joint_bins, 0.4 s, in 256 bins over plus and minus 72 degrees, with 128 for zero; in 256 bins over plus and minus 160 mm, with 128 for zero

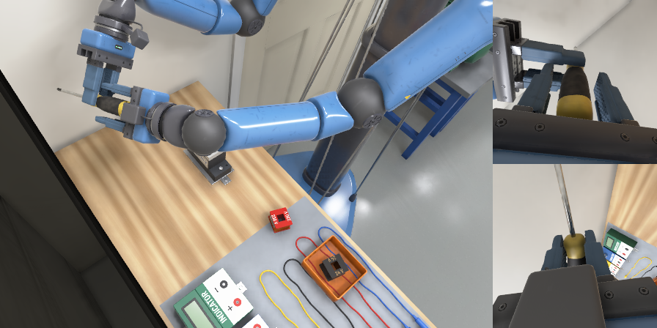R joints 15 21 104 31 -87 74, 658 -251 331, 65 35 -67, -71 -3 -71, 27. L joints -25 35 66 62 -53 -22, 651 -222 337, 30 -92 -26, 65 39 -65, 54. Torso joints 840. Base. Camera 834 271 911, -43 -32 -85, -71 70 9

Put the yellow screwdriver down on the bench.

128 128 128 128 128 128 0 129 126 133 127 126 130 147 128 128 128 128
